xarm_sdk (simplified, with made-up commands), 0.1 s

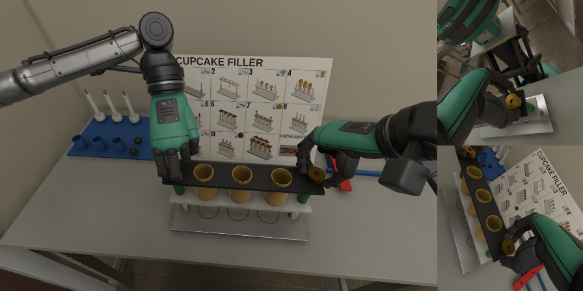R 371 -115 995, -1 0 -100, 68 73 -1, 28, tips 14 24 125, 24 68 125, 6 68 125, -10 43 58, -22 41 52. L 344 153 995, 0 0 -100, 93 36 0, 28, tips 15 -24 124, 24 -68 125, 6 -67 125, -10 -41 57, -22 -40 52. Base. Head 11 43. Camera 123 15 1322, 65 14 -75, 19 -98 -2
right.set_servo_cartesian([371.0, -115.2, 995.3, -179.6, -0.3, 137.1])
right.set_gripper_position(252)
right.move_thumb(14.4, 24.4, 124.8)
right.move_index(23.8, 67.9, 125.4)
right.move_middle(6.0, 67.8, 125.2)
right.move_ring(-10.2, 42.5, 57.9)
right.move_little(-22.0, 41.1, 51.9)
left.set_servo_cartesian([344.0, 152.7, 994.8, -179.9, -0.1, 111.3])
left.set_gripper_position(251)
left.move_thumb(15.4, -24.2, 124.3)
left.move_index(24.5, -67.6, 125.1)
left.move_middle(6.2, -67.3, 124.6)
left.move_ring(-9.9, -41.3, 57.1)
left.move_little(-22.0, -40.2, 51.9)
base.move(0.0, 0.0, 0.0)
head.move(10.7, 42.8)

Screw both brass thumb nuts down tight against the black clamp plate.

right.set_servo_cartesian([371.3, -115.2, 995.3, -179.5, -0.4, 161.1])
right.set_gripper_position(294)
right.move_thumb(14.3, 22.0, 124.8)
right.move_index(23.9, 71.5, 125.4)
right.move_middle(6.0, 71.4, 125.3)
right.move_ring(-10.3, 42.6, 58.0)
right.move_little(-21.6, 41.1, 51.8)
left.set_servo_cartesian([343.9, 153.5, 994.6, -179.8, 0.1, 135.9])
left.set_gripper_position(288)
left.move_thumb(16.7, -22.5, 124.3)
left.move_index(24.5, -70.6, 125.0)
left.move_middle(6.2, -69.6, 124.5)
left.move_ring(-10.5, -41.7, 56.8)
left.move_little(-21.7, -40.1, 52.0)
base.move(0.0, 0.1, 0.0)
